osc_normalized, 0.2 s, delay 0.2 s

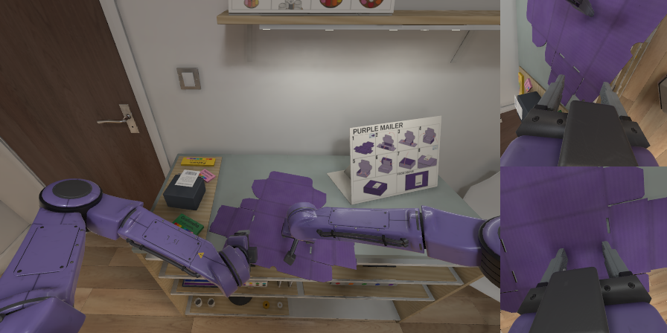R 531 -40 840, 37 -2 -93, -3 -100 0, 68. L 434 111 879, 67 1 -75, -72 -25 -65, 70. Base. Head 14 41. Camera 132 21 1467, 74 19 -65, 24 -97 0

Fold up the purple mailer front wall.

[0.000, 0.000, 0.000, 0.000, 0.000, 0.000, -0.51, -0.027, -0.043, -0.097, 0.045, -0.003, -0.077, -0.49, 0.000, 0.000, 0.000, 0.000, 0.000]
